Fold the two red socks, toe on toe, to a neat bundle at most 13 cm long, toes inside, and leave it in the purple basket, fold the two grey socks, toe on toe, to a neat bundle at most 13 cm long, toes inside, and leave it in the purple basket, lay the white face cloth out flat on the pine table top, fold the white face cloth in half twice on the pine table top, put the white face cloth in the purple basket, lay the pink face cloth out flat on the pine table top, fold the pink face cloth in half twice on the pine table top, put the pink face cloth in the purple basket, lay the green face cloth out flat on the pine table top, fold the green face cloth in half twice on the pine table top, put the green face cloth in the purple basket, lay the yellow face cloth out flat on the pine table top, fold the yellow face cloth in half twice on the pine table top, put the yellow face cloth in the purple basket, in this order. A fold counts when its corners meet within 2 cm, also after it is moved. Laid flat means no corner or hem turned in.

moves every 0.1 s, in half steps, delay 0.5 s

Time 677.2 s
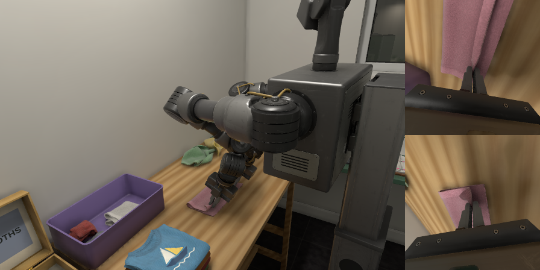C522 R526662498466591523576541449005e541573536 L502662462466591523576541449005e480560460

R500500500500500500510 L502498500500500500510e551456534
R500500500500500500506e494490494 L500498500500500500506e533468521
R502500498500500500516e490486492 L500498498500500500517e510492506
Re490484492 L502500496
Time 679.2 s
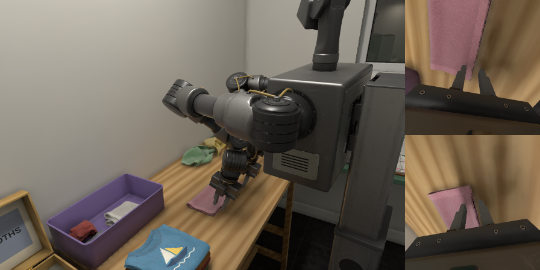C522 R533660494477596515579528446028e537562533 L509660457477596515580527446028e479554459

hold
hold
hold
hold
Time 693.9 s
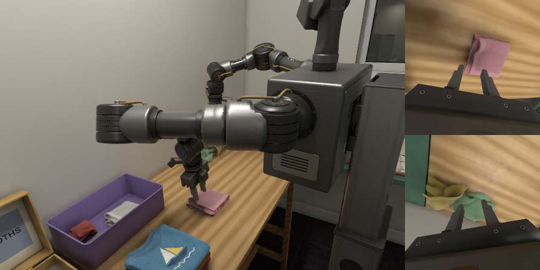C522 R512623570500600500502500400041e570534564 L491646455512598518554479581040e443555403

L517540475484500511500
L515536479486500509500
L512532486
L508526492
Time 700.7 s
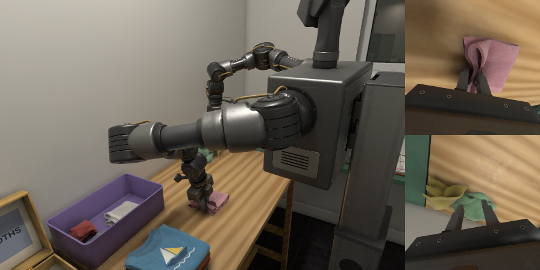C522 R512623570500600500502500400041e570534564 L496664463515596522554473580017e447571407

hold
hold
L500496500
L502488502496500502500
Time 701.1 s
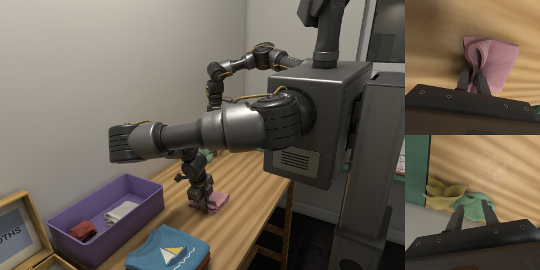C522 R512623570500600500502500400041e570534564 L496664463514597522554474580016e447571408

L502478504
L504474506494502504500
L506470506
L506466508494500504500
L508460510492500504500
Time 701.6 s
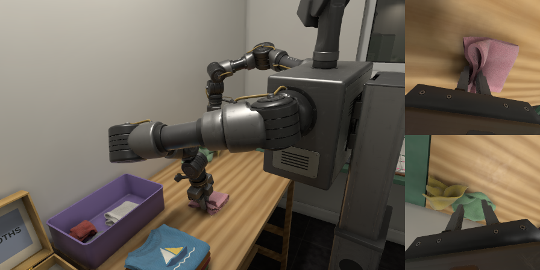C522 R512623570500600500502500400041e570534564 L496664463514597522554474580016e447571408

L509456516490500506500
L513452520490500508500
L513450522490500508500
L511446520490500508500
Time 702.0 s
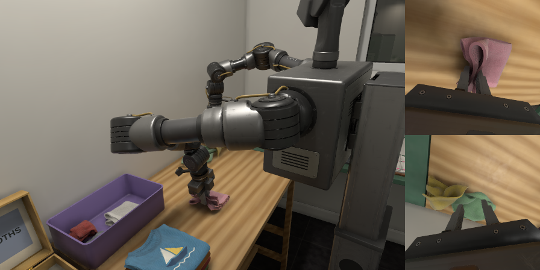C522 R512623570500600500502500400041e570534564 L496659464512597519555478581016e447566412

Re500500500 L507446516490500506500e522440547
L502444510492500506500
L494442506492500506500
L488440504492500506500
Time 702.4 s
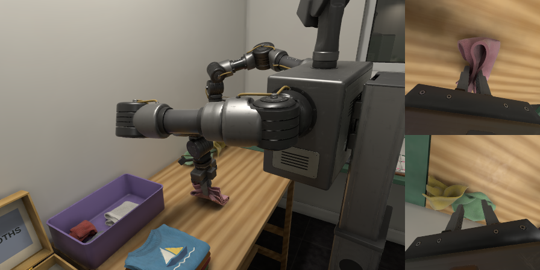C522 R512623570500600500502500400041e570534564 L498650468508599513555485582016e450559421

L484440503492500504500
L482440503494500504500e514434503
L482442503494500504500e516424501
L472444503e512432490
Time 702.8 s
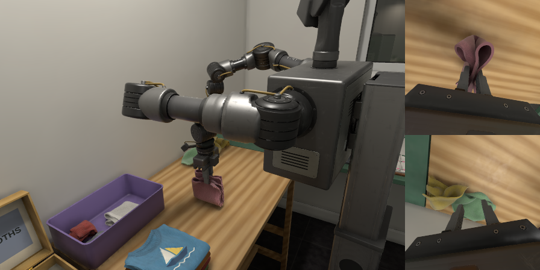C522 R512623570500600500502500400041e570534564 L499639471504600507556492583016e454548430

L462448501498500502500
L450452496
L442452492
L440454492
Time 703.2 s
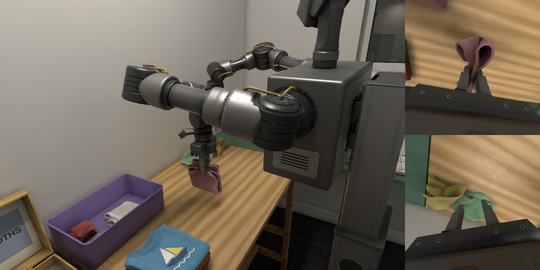C522 R512623570500600500502500400041e570534564 L496627471501600502556498583016e455536431

L444458492
L452464494
L462472495e501472476
L476482497e505474486
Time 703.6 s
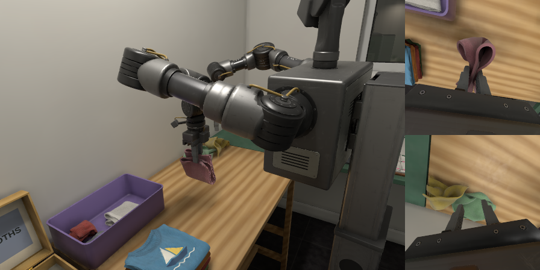C522 R512623570500600500502500400041e570534564 L488617471500600500556500583016e456525427

hold
hold
hold
hold
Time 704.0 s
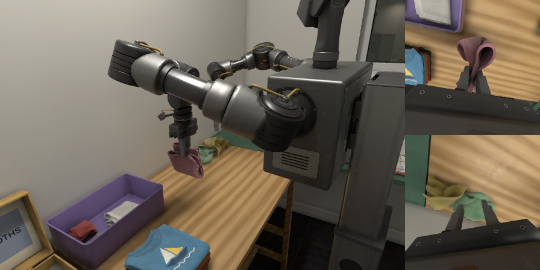C522 R512623570500600500502500400041e570534564 L478609470500600501556499583016e454520418

hold
hold
hold
hold
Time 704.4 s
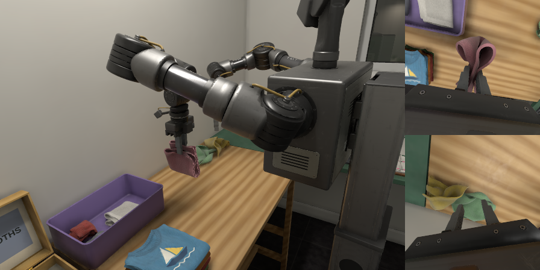C522 R512623570500600500502500400041e570534565 L476608470500600501556500583016e454517416

hold
hold
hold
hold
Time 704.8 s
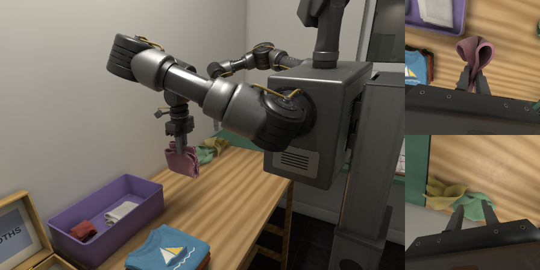C522 R512623570500600500502500400041e570534564 L476608470500600501556500583016e454517416

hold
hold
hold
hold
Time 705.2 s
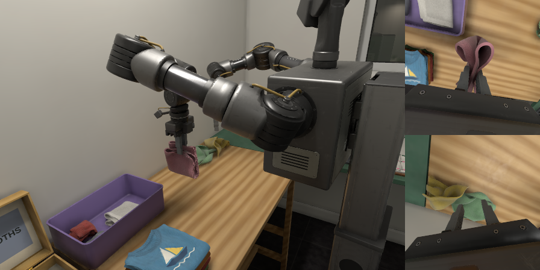C522 R512623570500600500502500400041e570534564 L476608470500600501556500583016e454517416

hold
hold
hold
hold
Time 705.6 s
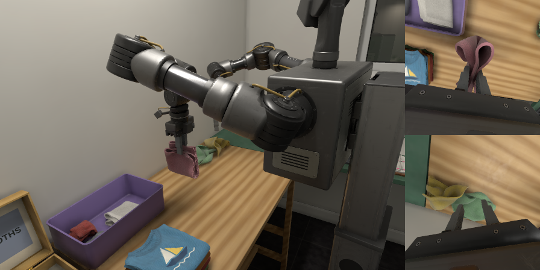C522 R512623570500600500502500400041e570534564 L476608470500600501556500583016e454517416

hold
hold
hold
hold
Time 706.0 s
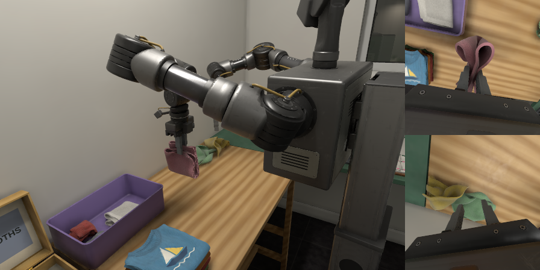C522 R512623570500600500502500400041e570534564 L476608470500600501556500583016e454517416

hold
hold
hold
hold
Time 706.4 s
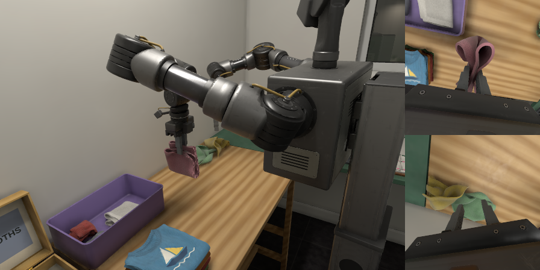C522 R512623570500600500502500400041e570534564 L476608470500600501556500583016e454517416

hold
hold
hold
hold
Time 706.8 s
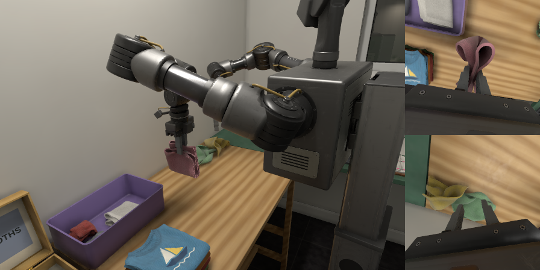C522 R512623570500600500502500400041e570534564 L476608470500600501556500583016e454517416

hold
L476498495
L450496492500500502500
L424496489502500504500
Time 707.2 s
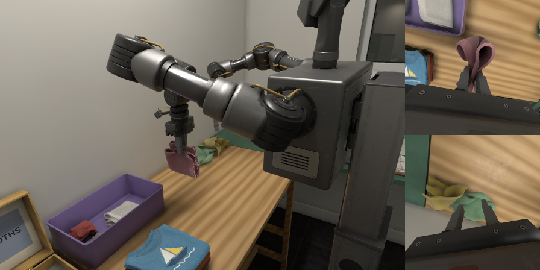C522 R512623570500600500502500400041e570534564 L476608470500600501556500583016e454517416

L412496489
L404494489502500504500
L408496489502500504500
L418502491502500504500
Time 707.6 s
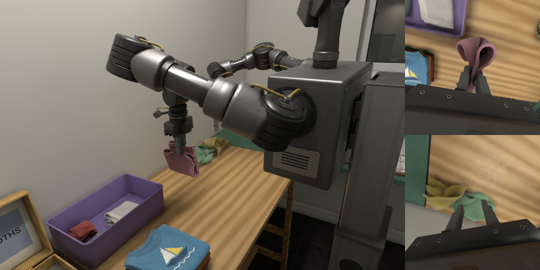C522 R512623570500600500502500400041e570534564 L473608469500600500556500583016e454517416

L426508493502500504500
L432512496502500504500e494510492
L436516496502500504500e496508496
L442518498502500504500
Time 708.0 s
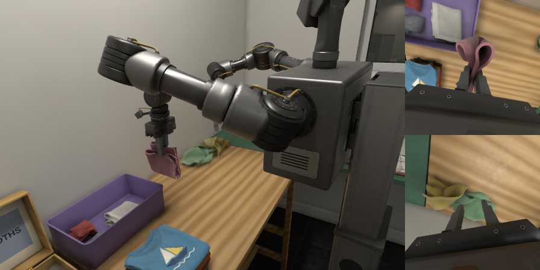C522 R512623570500600500502500400041e570534565 L456607467498600502556500583016e451518409

L450520498502500504500
L464524499504500502500
L478528497504500500500
L488532498
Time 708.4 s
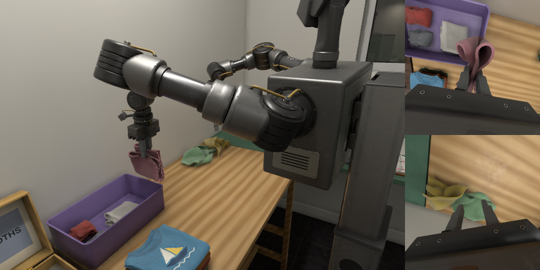C522 R512623570500600500502500400041e570534564 L442609466496600503556500583016e450519406

L490532498502500498500
L492528500504500498500
L492524498
L496514500
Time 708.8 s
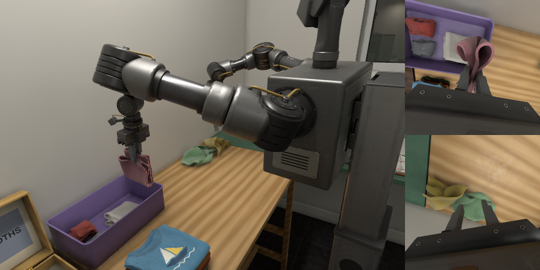C522 R512623570500600500502500400041e570534564 L433613466494600505556499583016e449522406

hold
hold
hold
hold
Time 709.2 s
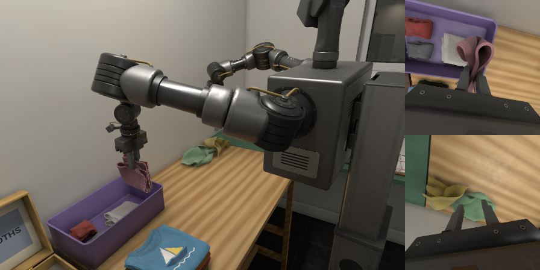C522 R512623570500600500502500400041e570534564 L431619465496600506556497583016e447527405

hold
hold
hold
hold
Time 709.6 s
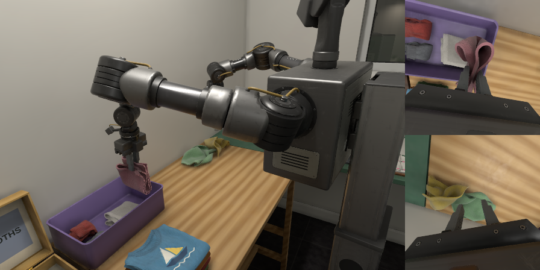C522 R512623570500600500502500400041e570534564 L430620465496600507556497583016e447528405

hold
hold
L502512498502500498500
L504524496504500496500
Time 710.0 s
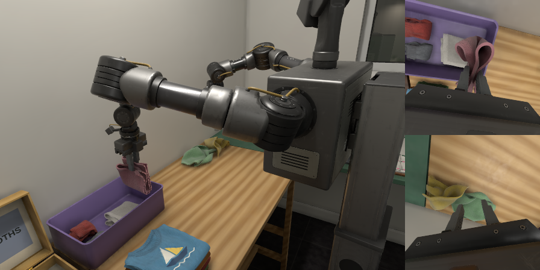C522 R512623570500600500502500400041e570534564 L430620465496600507556497583016e447528405

L506538492504500494500
L506542492506502494500
L506548490506502494500
L504546492506500494500
